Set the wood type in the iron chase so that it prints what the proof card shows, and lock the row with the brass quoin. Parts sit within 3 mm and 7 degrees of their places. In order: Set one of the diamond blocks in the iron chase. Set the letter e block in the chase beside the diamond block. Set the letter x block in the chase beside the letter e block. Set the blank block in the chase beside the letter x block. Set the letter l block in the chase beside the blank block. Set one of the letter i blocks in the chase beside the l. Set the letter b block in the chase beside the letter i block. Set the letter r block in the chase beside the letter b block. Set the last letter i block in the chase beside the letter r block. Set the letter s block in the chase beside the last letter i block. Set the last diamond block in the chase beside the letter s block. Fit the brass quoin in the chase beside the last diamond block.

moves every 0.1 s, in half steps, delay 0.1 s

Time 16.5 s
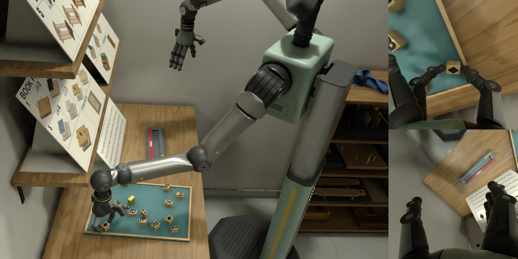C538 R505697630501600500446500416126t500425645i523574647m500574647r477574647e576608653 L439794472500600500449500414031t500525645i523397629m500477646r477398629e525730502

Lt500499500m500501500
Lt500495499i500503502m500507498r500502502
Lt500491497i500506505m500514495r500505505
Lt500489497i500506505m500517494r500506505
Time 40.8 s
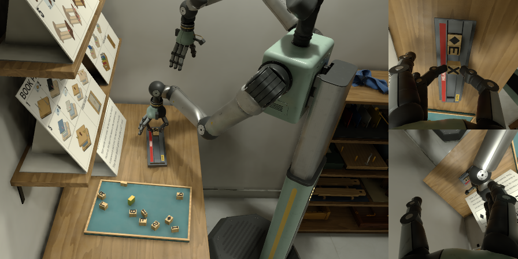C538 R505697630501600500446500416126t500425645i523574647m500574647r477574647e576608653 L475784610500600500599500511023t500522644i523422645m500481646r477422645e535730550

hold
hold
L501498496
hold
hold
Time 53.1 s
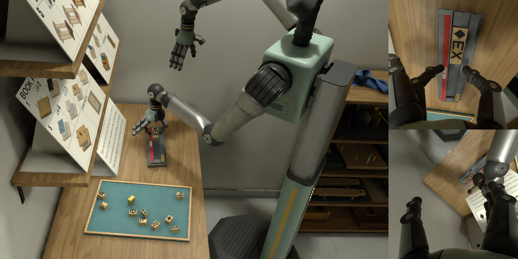C538 R505697630501600500446500416126t500425645i523574647m500574647r477574647e576608653 L474785605500600500598500519035t500527644i523399631m500474646r477397629e541735546

L472490419500448500500
L470496419500446500500i500498498
L471498417498446499500i500499499
L471496417498446499500m500499500
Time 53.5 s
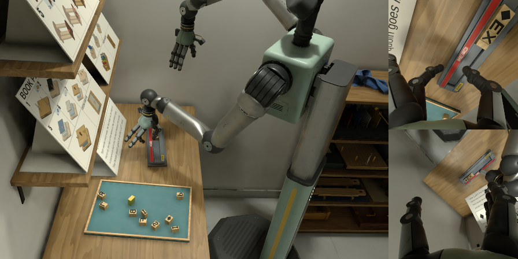C538 R505697630501600500446500416126t500425645i523574647m500574647r477574647e576608653 L467783588500600501583500556036t500528644i523397629m500474647r477397629e540737537

L471496417500446500500
L471498417500446500500
L473498417498446499500
L472498419498448499500t500501501
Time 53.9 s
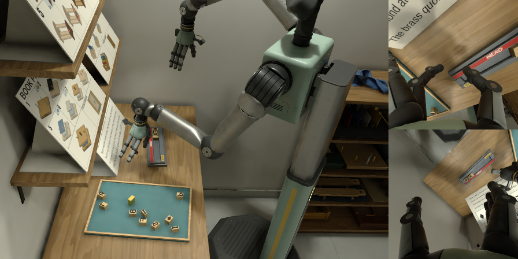C538 R505697630501600500446500416126t500425645i523574647m500574647r477574647e576608653 L460783570500600501554499584037t500528644i523397629m500473647r477397629e538738529

L470498419500448500500
L470498419500446500500t500501500
L472498419498446499500
L472498419498446499500t500501500
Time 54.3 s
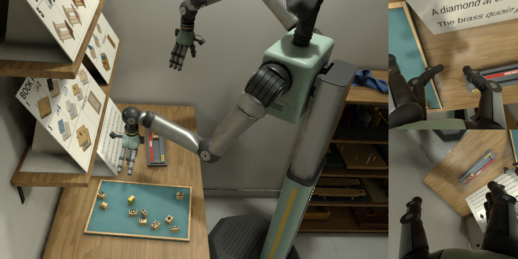C538 R505697630501600500446500416126t500425645i523574647m500574647r477574647e576608653 L453783552500600501516499599038t500529645i523397629m500473647r477397629e536737523

L472498419500446500500
L471498417499446502500
L471498417497446501500
L472500419498448499500
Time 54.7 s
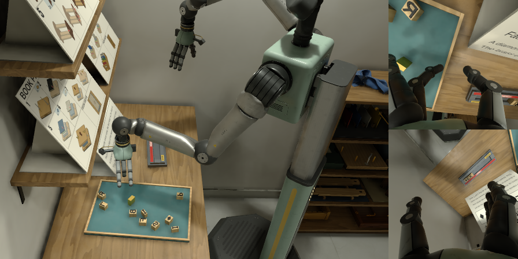C538 R505697630501600500446500416126t500425645i523574647m500574647r477574647e576608653 L446783534500600501475499597039t500529645i523397629m500473647r477397629e531736518

L472500419500448500500
L470500419500446500500
L472500419498446499500
L472500419498446499500
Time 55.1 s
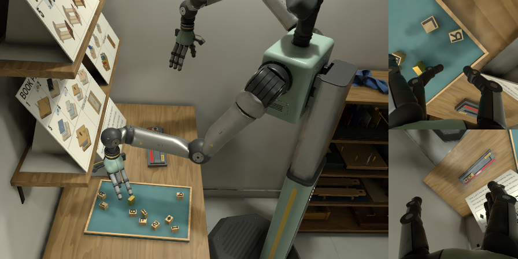C538 R505697630501600500446500416126t500425645i523574647m500574647r477574647e576608653 L439784516500600501439499579039t500529645i523397629m500473647r477397629e525732515

L473500417498446499500
L475498429499454502500
L482498446499464502500
L491498467498476499500
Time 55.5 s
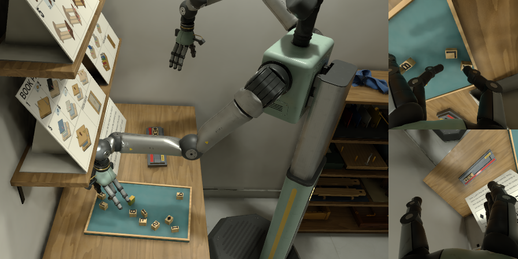C538 R505697630501600500446501416126t500425645i523574647m500574647r477574647e576608653 L433784500500600501414499551039t500529645i523397629m500473647r477397629e517726513

L499496487
hold
hold
hold
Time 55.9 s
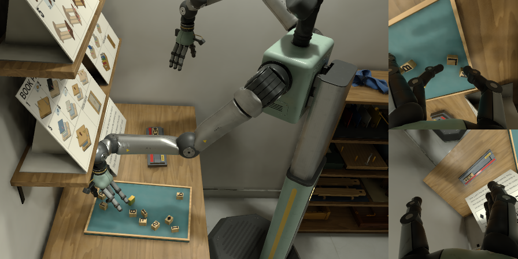C538 R505697630501600500446500416126t500425645i523574647m500574647r477574647e576608653 L432784497501600500411500545039t500529645i523397629m500473647r477397629e514723513

hold
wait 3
L506510502
L506524500499498502500
L506530500e503504516
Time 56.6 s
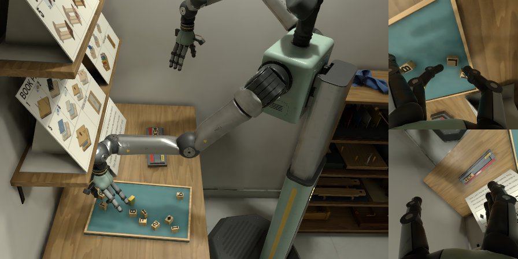C538 R505697630501600500446500416126t500425645i523574647m500574647r477574647e576608653 L432786497500600500411500545039t500529645i523397629m500473647r477397629e514723513

L504526500t500498500m500503500e500500513
L504524500500500500500t500495500m500506500e496496511
L504520501
L504512501t500495500m500506500
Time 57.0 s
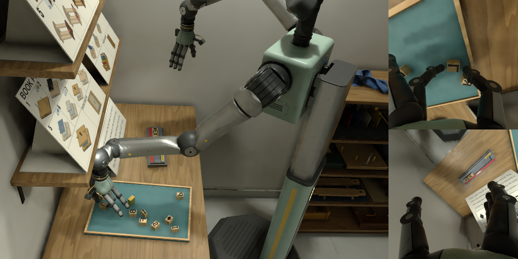C538 R505697630501600500446500416126t500425645i523574647m500574647r477574647e576608653 L432793497500600500410500544034t500527645i523397629m500476647r477397629e515724516

L502504501t500495500
Lt500498500i500501501m500504499
Lt500494498i500503503m500510497r500502501
Lt500490497i500506505m500516494r500505504
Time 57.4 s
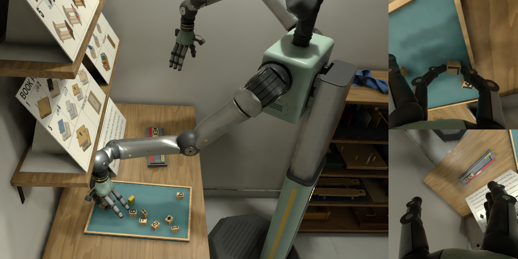C538 R505697630501600500446500416126t500425645i523574647m500574647r477574647e576608653 L432794497500600500410500544026t500523645i523397629m500480647r477398629e515724516

Lt500488496i500506505m500518493r500506505
L502492501t500488496i500506505m500518493r500506505
L502474501t500488496i500506505r500506505
L504452501500502500500i500506505r500506505
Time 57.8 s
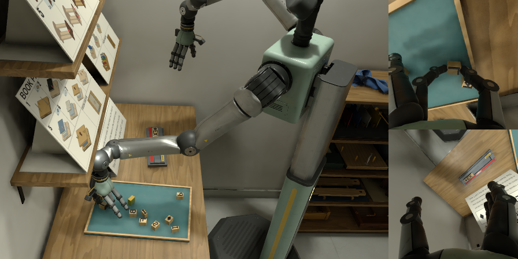C538 R505697630501600500446500416126t500425645i523574647m500574647r477574647e576608653 L432793497500600500410500544023t500522645i523404634m500482646r477404635e515724516

L511444517500512500500i500507505r500507505
L520450537500526500500
L527468559500540500500
L532486574500552500500i500502501r500503502
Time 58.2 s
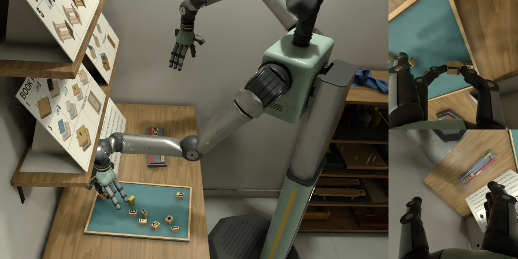C538 R505697630501600500446501416126t500425645i523574647m500574647r477574647e576608653 L434783502500600500417500556023t500522645i523411640m500482646r477411640e518726512

L536496582502556501500i500503502r500503502
L536498582502556501500
L536498582500556500500
L536498582500556500500
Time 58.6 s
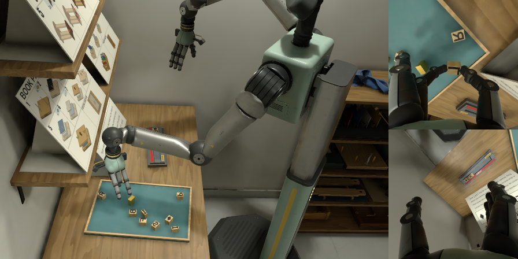C538 R505697630501600500446500416126t500425645i523574647m500574647r477574647e576608653 L442782520500600500447500585023t500522645i523413641m500482646r477414642e526732513

L535496579503556499500i500500499
L535498579503556499500
L534498581500556500500i500500499
L534498581500556500500i500504502
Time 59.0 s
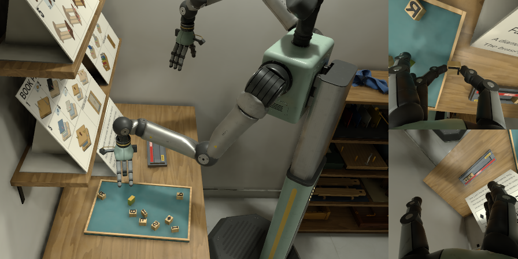C538 R505697630501600500446501416126t500425645i523574647m500574647r477574647e576608653 L449782537500600500487500599023t500522645i523414641m500482646r477414642e532736517

L535496579502556501500i500507503
L536496582502556501500
L534498581500554500500i500505502
L534498581500554500500
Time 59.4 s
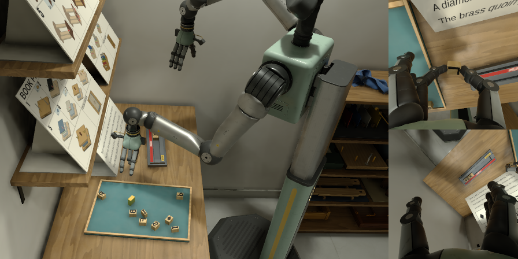C538 R505697630501600500446500416126t500425645i523574647m500574647r477574647e576608653 L456782555500600500530500596023t500522645i523421644m500482646r477414642e537738521

L534498581502556501500
L536500582502556501500
L535500579502556501500
L534500581502556501500
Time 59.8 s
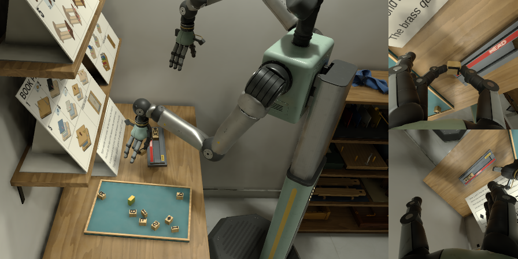C538 R505697630501600500446500416126t500425645i523574647m500574647r477574647e576608653 L464783572500600500566500575023t500522645i523422645m500482646r477414642e540739527

L534502581500556500500
L534504581500556500500
L533504578502554501500
L532500576502552501500
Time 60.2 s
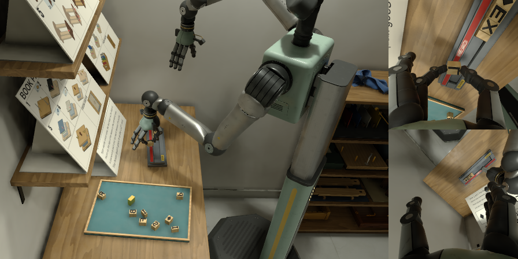C538 R505697630501600500446500416126t500425645i523574647m500574647r477574647e576608653 L471784590500600500591500541023t500522645i523422645m500482646r477414642e542738535

L528500562500544500500
L522500544502532501500
L511500521502516501500
hold
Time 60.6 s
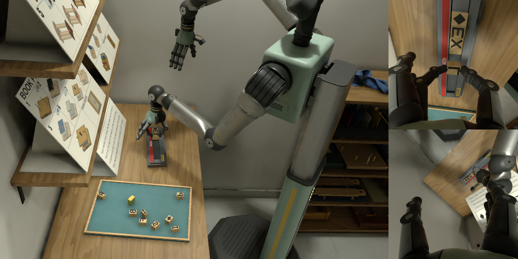C538 R505697630501600500446500416126t500425645i523574647m500574647r477574647e576608653 L476784602500600500599500512023t500522645i523422645m500482646r477414642e543737542

hold
hold
hold
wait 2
L501498498
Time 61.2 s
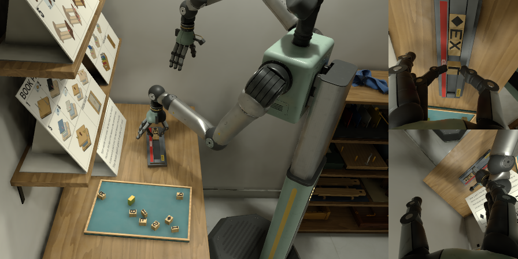C538 R505697630501600500446500416126t500425645i523574647m500574647r477574647e576608653 L476784602500600500599500512023t500522645i523422645m500482646r477414642e543737542

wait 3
L501510503
L502522505
L503524503
L502520501
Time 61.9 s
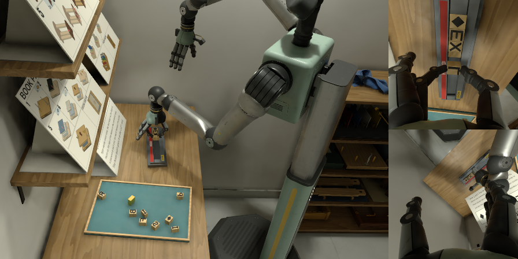C538 R505697630501600500446500416126t500425645i523574647m500574647r477574647e576608653 L476787602500600500599500512023t500522645i523422645m500482646r477414642e543737543

L503516499
L502514501
L501508503
L502500507t500491497m500513496
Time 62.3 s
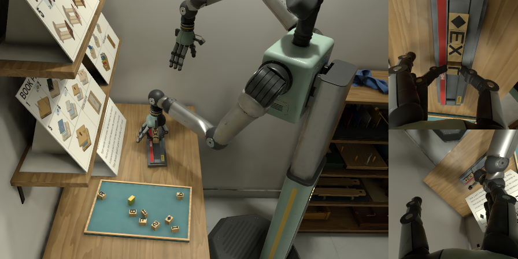C538 R505697630501600500446500416126t500425645i523574647m500574647r477574647e576608653 L476791603500600500599500512023t500522645i523422645m500482646r477414642e544737543

Lt500497499m500504499
L500498504t500501500m500499500
hold
L502498501t500501500
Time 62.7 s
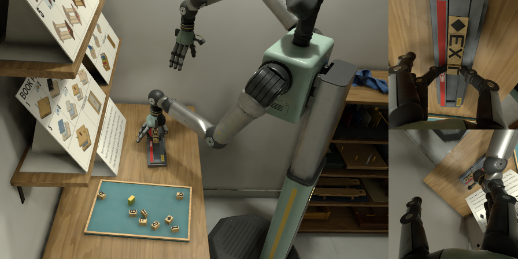C538 R505697630501600500446500416126t500425645i523574647m500574647r477574647e576608653 L476791604500600500599500512024t500523645i523422645m500481647r477414642e543737544

Lt500501500m500499500
Lt500503500m500497500
Lt500505500m500495500
hold
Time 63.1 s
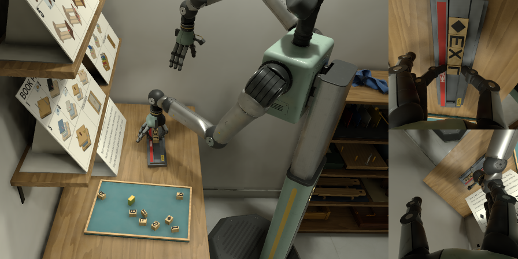C538 R505697630501600500446500416126t500425645i523574647m500574647r477574647e576608653 L475791604500600500599500512028t500525645i523422645m500479647r477414642e543736544

Lt500502500m500498500
L503496499t500499500
L503480499
L504458495t500499500i500490495m500499500r500493495
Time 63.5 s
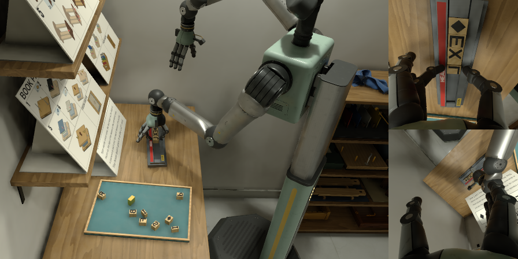C538 R505697630501600500446500416126t500425645i523574647m500574647r477574647e576608653 L476791604500600500599500512035t500528645i523422645m500476647r477414642e543737544

L509456465500498500500i500486492r500491494
L518470428500496500500i500482490r500491494
L523484402500494500500t500501500i500485490m500498500r500491493
L526492395498494499500i500489492r500494495
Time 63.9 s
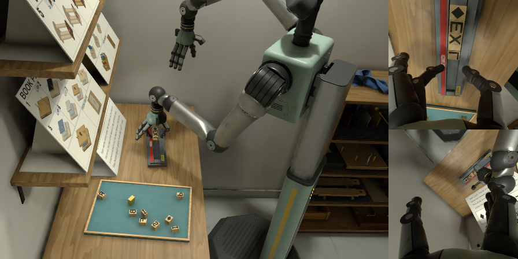C538 R505697631501600500446500416126t500425645i523574647m500574647r477574647e576608653 L477784597500600501599500513034t500527645i523410638m500475647r477406637e546739538

L527496393498496499500m500499500r500493494
L527498393498496499500t500501500r500493494
L527498393498494499500t500501500i500496496m500499500
L526498395500494500500r500497497e552512457
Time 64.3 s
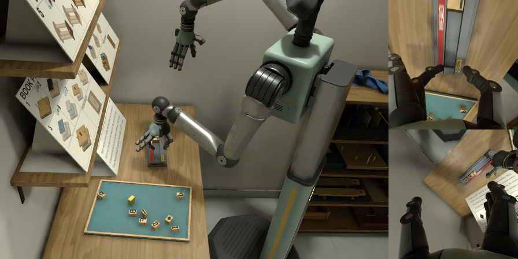C538 R505697630501600500446500416126t500425645i523574647m500574647r477574647e576608653 L482783573500600501599500517037t500528645i523401632m500474647r477400632e555744523

L526498395500496500500i500496496e554508464
L528498395498496499500t500501500i500498498e551504466
L526498395498496499500
L527500393498494499500
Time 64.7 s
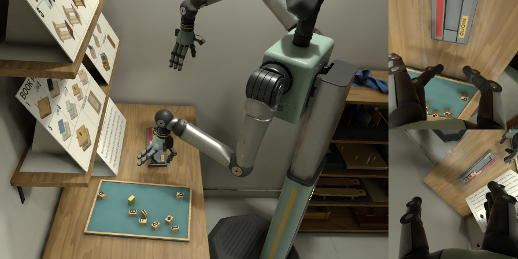C538 R505697630501600500446500416126t500425645i523574647m500574647r477574647e576608653 L487782550500600501598500521038t500528645i523401632m500473647r477398629e568746514

L528500395
L528498395498496499500i500497498
L526498395498494499500
L526500395i500496496
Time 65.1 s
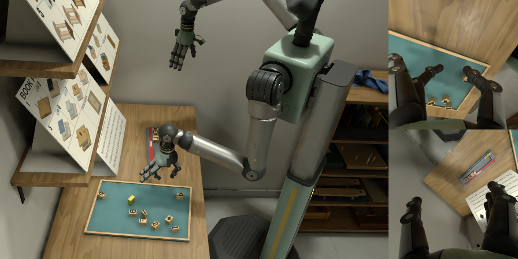C538 R505697630501600500446500416126t500425645i523574647m500574647r477574647e576608653 L493783527500600501597500524039t500529645i523402633m500473647r477397629e579746510

L526500395497496501500i500497497
L529502393497494501500
L527502397498494499500
L528502395500496500500
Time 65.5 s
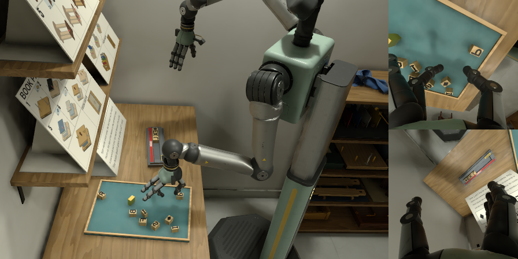C538 R505697630501600500446500416126t500425645i523574647m500574647r477574647e576608653 L498783504500600501596500528039t500529645i523398630m500473647r477397629e586745512

L526500395500496500500
L526500396498496499500
L521500414498496499500
L517500436498496499500
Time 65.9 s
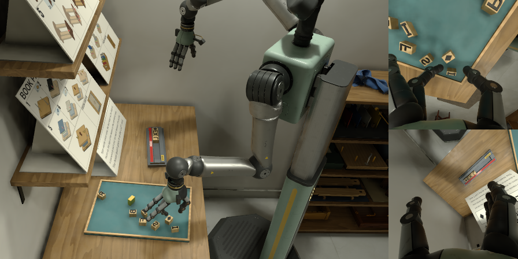C538 R505697630501600500446500416126t500425645i523574647m500574647r477574647e576608653 L503784481500600501595500531039t500529645i523398629m500473647r477397629e584746514

L511500464
hold
hold
hold
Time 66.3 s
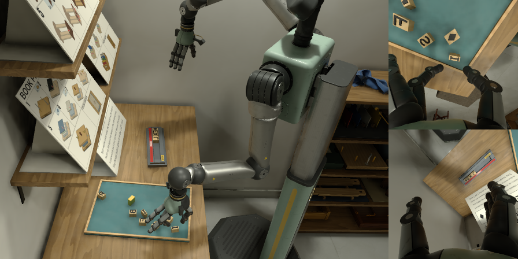C538 R505697630501600500446500416126t500425645i523574647m500574647r477574647e576608653 L505784472500600501595499533039t500529645i523398629m500473647r477397629e582746513

L502506505499514502500
L501518509499526502500
L502526511500528500500
L501530509500526500500t500498500m500502500
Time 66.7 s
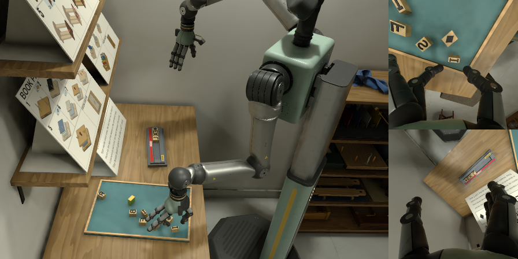C538 R505697630501600500446500416126t500425645i523574647m500574647r477574647e576608653 L505786473500600501597500523039t500529645i523398629m500473647r477397629e583746515

L502532505500516500500t500495500m500505500
L504530501
L503518499t500495500m500505500
L502508501t500495500m500505500
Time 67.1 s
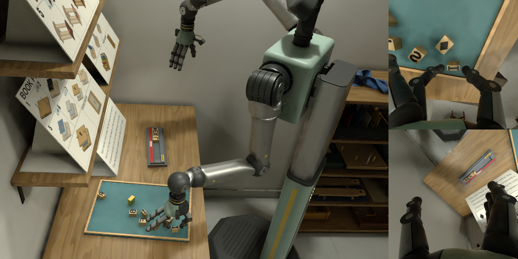C538 R505697630501600500446500416126t500425645i523574647m500574647r477574647e576608653 L505793474500600501599499511032t500526645i523398629m500476647r477397629e583746518

Lt500499500m500503499
Lt500495498i500502502m500509497r500503503
Lt500491497i500506505m500515495r500506505
Lt500488496m500517494
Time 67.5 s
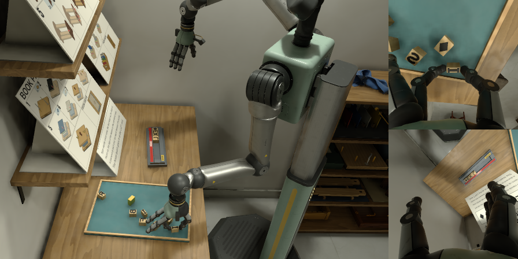C538 R505697630501600500446500416126t500425645i523574647m500574647r477574647e576608653 L505794474500600501599500511026t500523645i523398629m500480646r477397629e583746518

L502494501i500506505r500506505
L502474501t500488496i500506505r500506505
L501454503i500507505r500507505
L498446518i500507505
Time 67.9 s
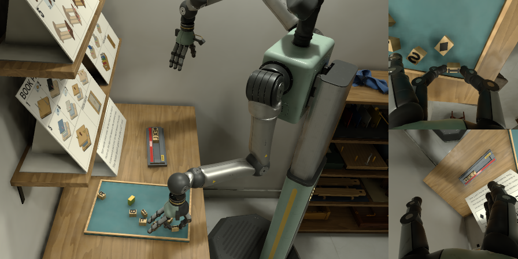C538 R505697630501600500446500416126t500425645i523574647m500574647r477574647e576608653 L505792474500600501599500511023t500522644i523404635m500481646r477404635e583746517

L494450540i500507504r500505504
L487468570500502500500i500507504m500516494r500507504
L480488593
L477498602i500507504r500504502
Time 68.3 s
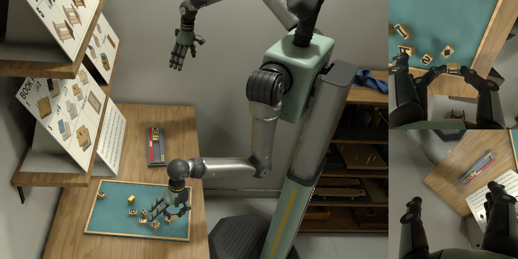C538 R505697630501600500446501416126t500425645i523574647m500574647r477574647e576608653 L503783483500600500599500511023t500522644i523413641m500481646r477411640e585745515

L474498604502502501500i500506503r500504502
L476498604r500504502
L477498602502502501500
L477498602i500503501r500503502
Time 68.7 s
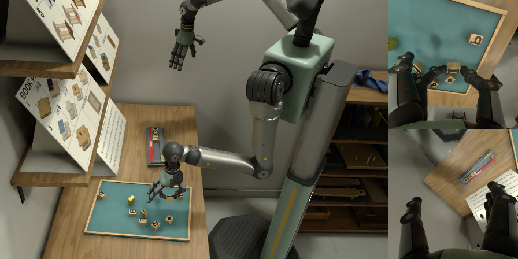C538 R505697630501600500446500416126t500425645i523574647m500574647r477574647e576608653 L497783505500600500600500509023t500522644i523420644m500481646r477417643e585745513

L476496604502502501500
L476498604502504501500
L476498604r500500499
L476498604
